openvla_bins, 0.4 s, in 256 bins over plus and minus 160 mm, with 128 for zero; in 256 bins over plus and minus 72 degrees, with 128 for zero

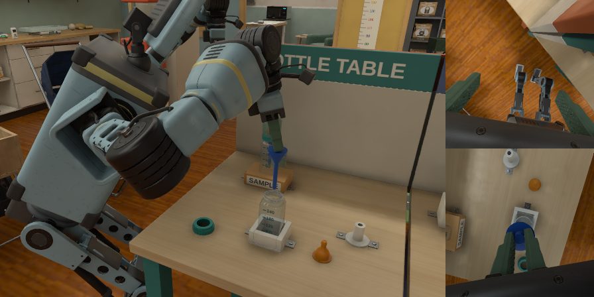R 117 -12 744, 24 89 39, -2 41 -91, 15. L -24 -298 1226, -1 92 40, 15 40 -91, 110. Base. Camera 540, 1 -92 -40

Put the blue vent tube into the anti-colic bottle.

125 160 140 128 128 128 28 128 128 128 128 128 128 255 128 128 128
